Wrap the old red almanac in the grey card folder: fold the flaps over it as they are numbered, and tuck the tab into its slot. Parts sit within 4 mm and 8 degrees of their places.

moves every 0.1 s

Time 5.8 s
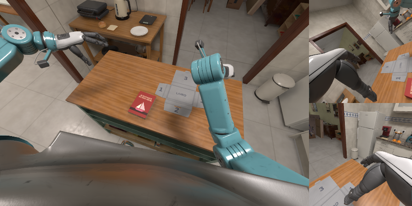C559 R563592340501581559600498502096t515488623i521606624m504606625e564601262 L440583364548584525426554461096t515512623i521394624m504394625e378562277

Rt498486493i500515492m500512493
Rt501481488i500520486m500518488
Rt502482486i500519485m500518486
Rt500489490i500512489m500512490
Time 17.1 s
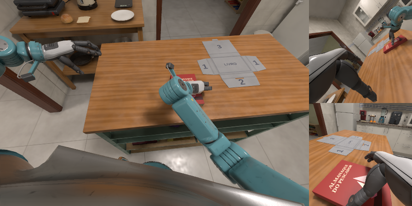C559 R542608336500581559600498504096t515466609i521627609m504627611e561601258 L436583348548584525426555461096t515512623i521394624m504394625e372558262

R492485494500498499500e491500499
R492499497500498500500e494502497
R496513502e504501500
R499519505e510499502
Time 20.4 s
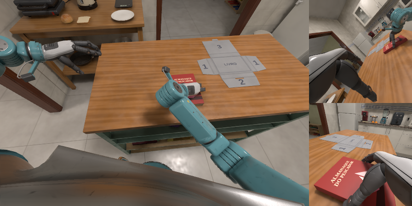C559 R540612337499581559600497506096t515478618i522613620m504614621e561601259 L436583348548584525426555461096t515512623i521394624m504394625e372558262

R499478501500499501500
R496466502500497501500t502525506i498481505e490495508
R490468504500491500500e496494509
R485479506500485500500e510492512
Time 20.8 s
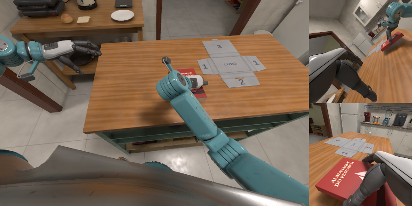C559 R537601338495581558599498512096t516479618i521614620m503614621e559599262 L436583348548584525426555461096t515512623i521394624m504394625e372558262

R483489508500481500500e515493509
R482495508500480500500e513496504
R481498507500480500500t499524507m502487503e513496504
R481499507500481500500e513496504
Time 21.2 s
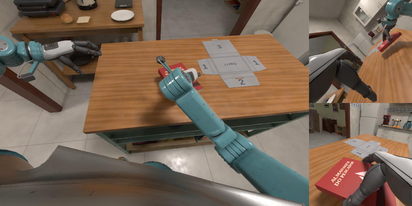C559 R529599341479581554592497540096t516479618i521614620m503614621e565597265 L436583348548584525426555461096t515512623i521394624m504394625e372558262

R482499508500481501500e510497503
R481499508500481501500e509497502
R481499508500481500500
R482499509501481500500
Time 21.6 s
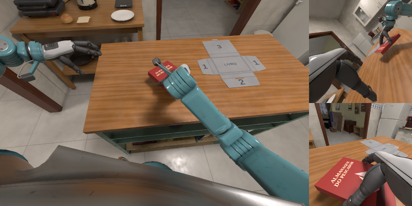C559 R520599345464581546577498564096t515478618i521613620m504613622e569595266 L436583348548584525426554461096t515512623i521394624m504394625e372558262

R482499509500481501500
R481498509500481501500
R481498509500481500500
R481499508501481500500
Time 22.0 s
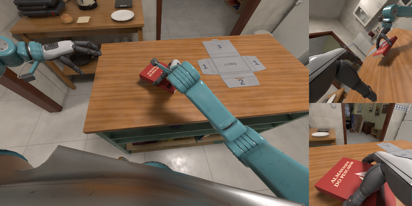C559 R512599348453581535558498581096t515478618i521613620m504613622e571593268 L436583348548584525426554461096t515512623i521394624m504394625e372558262

R481499508500481500500e507490510
R481499509500481500500
R481499510500481500500
R481499509500481501500
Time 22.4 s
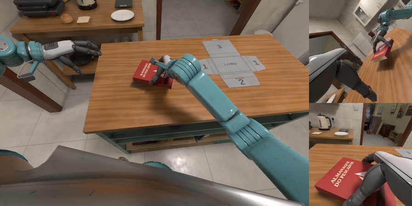C559 R503599352445581519529498596096t515478618i521613620m504613622e573588273 L436583348548584525426554461096t515512623i521394624m504394625e372558262

R480498509500481501500t500527507i499482505m501488502
R480498509500481500500
R480499509500481500500
R482499508500482500500
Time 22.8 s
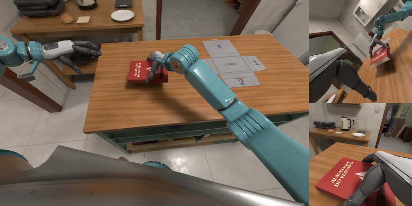C559 R494599355441581502501498600096t515478618i521613620m504613621e571582278 L436583348548584525426554461096t515512623i521394624m504394625e372558262

R489498505501489501500
R496498502
R500499500500500500500
hold
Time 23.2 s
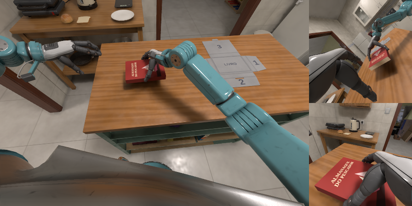C559 R491598356441581497491498600096t515478618i521613620m504613621e569580281 L436583348548584525426554461096t515512623i521394624m504394625e372558262

B500499500
B502496500
B505489500
B509481500
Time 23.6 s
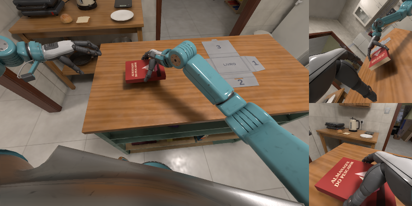C559 R491598356441581497491498600096t515478618i521613620m504613621e570580281 L436583348548584525426555461096t515512623i521394624m504394625e372558262

B512474500
B515467500
B518460501
B521455501
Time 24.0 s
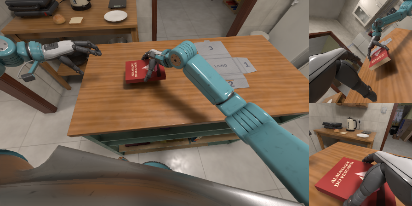C559 R491598356441581497491498600096t515478618i521613620m504613621e570580281 L436583348548584525426555461096t515512623i521394624m504394625e372558262

B524450500
B526446500
B527442501
B528440501
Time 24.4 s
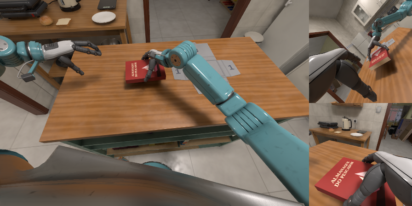C559 R491599356441581497491498600096t515478618i521613620m504613621e569580280 L436583348548584525426555461096t515512623i521394624m504394625e372558262

B528439500
B529438500
B529438500
B528440501
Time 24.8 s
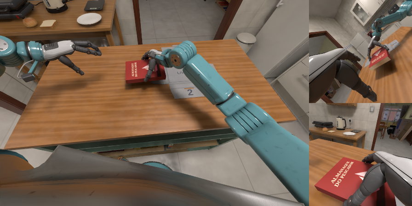C559 R491598356441581497491498600096t515478618i521613620m504613621e569580281 L436583348548584525426555461096t515512623i521394624m504394625e372558262

B527442501
B526445500
B524449500
B521454500
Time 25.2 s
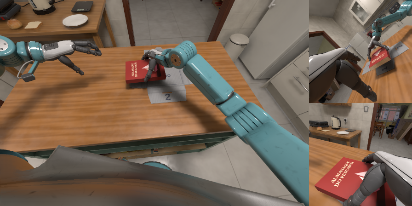C559 R491598356441581497491498600096t515478618i521613620m504613621e572580281 L436583348548584525426554461096t515512623i521394624m504394625e374558263

B518460501
B516466501
B513473500
B509480500
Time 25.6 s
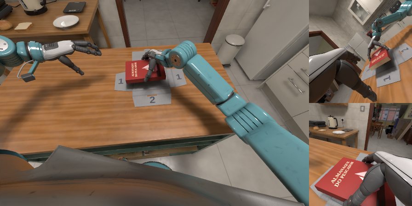C559 R491599356441581497491498600096t515478618i521613620m504613621e569580280 L436583348548584525426554461096t515512623i521394624m504394625e371558262

B506487500
hold
hold
hold
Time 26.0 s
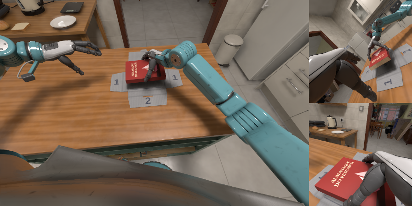C559 R491599356441581497491498600096t515478618i521613620m504613621e569580280 L436583348548584525426554461096t515512623i521394624m504394625e372558262

hold
hold
Rt501528507i499483505
hold
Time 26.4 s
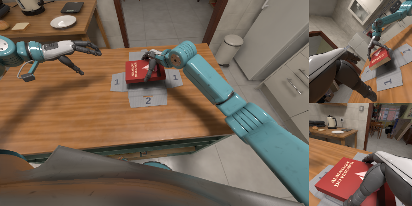C559 R491599356441581497491498600096t515478618i521613620m504614621e569580281 L436583348548584525426555461096t515512623i521394624m504394625e372558262

hold
R502511500500501500500
R503523500
R503527500500501500500
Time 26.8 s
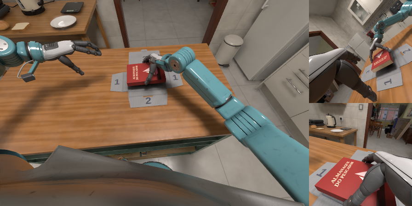C559 R492605356441581497492498600096t515479618i521613620m504614621e569582279 L436583348548584525426554461096t515512623i521394624m504394625e372558262

R502522500500501500500
R501516500500501500500
R500511500
hold
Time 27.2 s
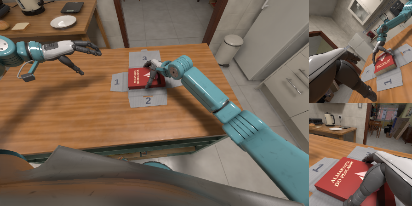C559 R492611357441581498493497600096t515479618i521613620m504614621e568585277 L436583348548584525426555461096t515512623i521394624m504394625e372558262

R500502500
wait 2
R500502500t504523507i499487504m501491502
Rt499507503i499496502m500497501
Rt500499500i500501500m500501500
Rt501499499i500501499m500501499
Rt502498499i500501499m500501499
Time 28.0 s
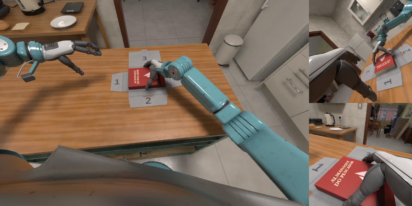C559 R492612357441581499493497600096t516477617i522616619m504616621e568585277 L436583348548584525426555461096t515512623i521394624m504394625e372558262

Rt503498498i499501498m500502498
Rt499495497i499506495m500507495
Rt499489490i499511490m500510491
Rt497489488i500513489m500512489
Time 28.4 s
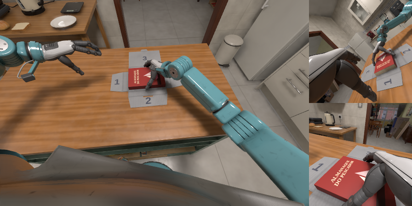C559 R492612356441581498493498600096t517470613i521621614m504622616e568585277 L436583348548584525426555461096t515512623i521394624m504394625e372558262

Rt499494493i500509493
Ri500504497
Rm500502499
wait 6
R501499500
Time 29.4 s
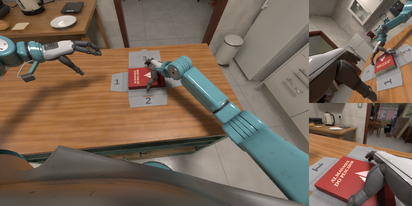C559 R492612357441581498493498600096t515464606i521630607m504631608e568585277 L436583348548584525426555461096t515512623i521394624m504394625e372558262

R503492500
R506484501
R508480501
R508481501
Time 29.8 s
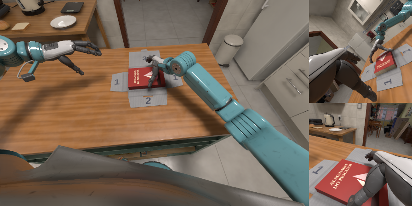C559 R494606357441581498494498600096t515464606i521630607m504631608e570583278 L436583348548584525426555461096t515512623i521394624m504394625e372558262

R507481500
R507482500
R505488501
hold
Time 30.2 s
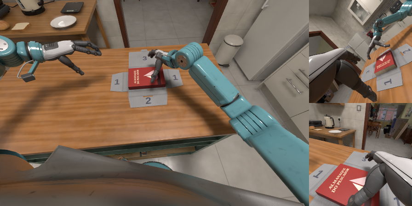C559 R497599357441581498494498600096t515464606i521630607m504631608e573581279 L436583348548584525426555461096t515512623i521394624m504394625e372558262

hold
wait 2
Li499500500m500507500
Li497500500m500533494
Li495500500m501556473
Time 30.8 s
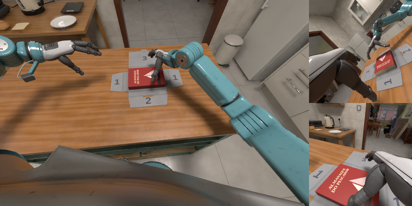C559 R497599357441581498493498600096t515464606i521630607m504631608e573581279 L436583348548584525426555461096t515512623i520394624m504405625e372558262

Li495500500m502551457
Lm502529460
hold
Lm500502492
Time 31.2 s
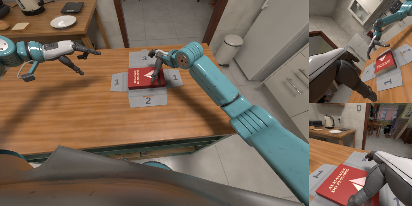C559 R497599357441581498493498600096t515464606i521630607m504631608e573581279 L436583348548584525426555461072t515512623i515395624m506456580e372558262

Lm500501494
Lm500500496
Rt500500501i500499502m500498501
Rt500505506i498493507m499479507
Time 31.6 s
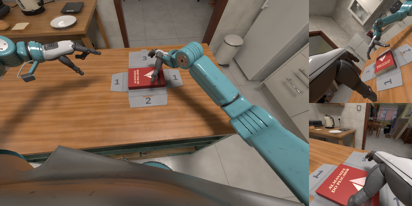C559 R497599357441581498493498600096t515464606i521630607m504630608e572581279 L436583348548584525426555461072t515512623i515395624m506456575e372558262

Rt501513511i496488510m500438500
Rt499520514i495482513m501424480
Rt501518511i496481511m502440464
Rt503512506m502470465
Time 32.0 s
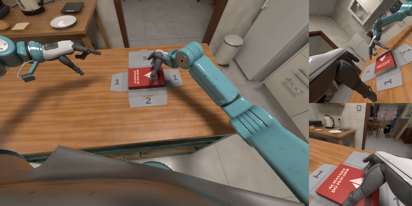C559 R497599357441581498493498600087t515482621i516613621m505554594e573581279 L436583348548584525426555461072t515512623i515395624m506456575e372558262

Rt500506502
hold
hold
R513497503507493497500t499509502i500492502 L506508503t500497501i500509502
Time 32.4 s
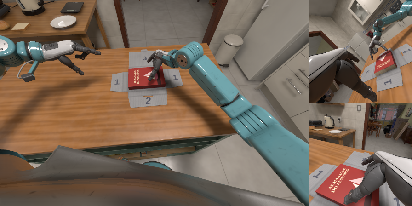C559 R497599357441581498493498600072t516488623i515606624m506543574e572581279 L436583348548584525426555461072t515512623i515395624m506456575e372558262

R526495507514486494500t500514502i500486502 L512515505t500491502i500514502
R532495509517484493500t500515500i500484498 L514517507t500489501i500516497
R531495508517484493500t500512495i500488494 L514518507t500489500i500512493
R530495507516483493500t500508497i499495498 L513518507t500491498i500504496
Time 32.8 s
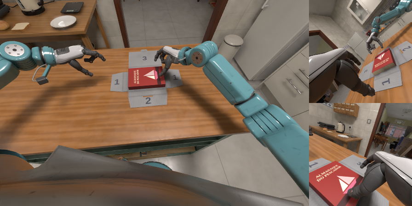C559 R509597360449586505471478593046t515504623i515587623m506543574e583578278 L442590351548584525426554461051t515501625i515413622m506456575e374561266

R530496507516483493500t500513500i500489500m500500498 L514518506t500491493i500501496
R529498505516482494500t500500499i500499497m500501500 L514518506t500492500i500507498m500500499
R526500503516481496500t500502498i500499499 L512517506500501500500t500502501i500501498
R523503502515481497500t501509501i501492499m500500498 L510516505t500500498
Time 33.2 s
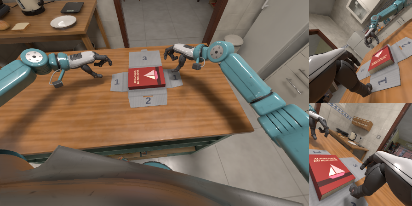C559 R522596363454588513446461575039t516510621i515583620m506544574e590576277 L447597353549584525425555462041t515493623i515418618m506456574e378568269

R520505501514480498500t500497498i500503498m500500501 L509515503t498499495
R517507500513479499500t500501499i500499499m500499500 L507514502t497497495e505507503
R515509499513479500500t500508497i500494499m500500498 L505512502t500499497e504505502
R514511499512480500500t500498498i500502500m500500501 L503511502
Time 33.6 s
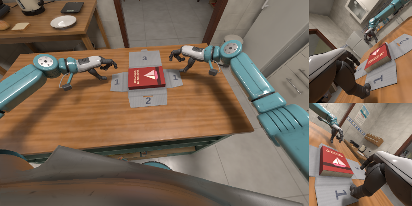C559 R530599363451586516427450547033t516514620i515580620m506543573e588576278 L451603355549584525425555462041t514491618i515415618m506456574e381572271

R511513498511482500500t500503499i500497499m500500499 L502510501
R507516498508487500500t500507498i501493497m500500497 L501510500
R503517499504492500500i501490498m500500497 L501509500
R501517500t498491498i499509499m500500502 L501509500
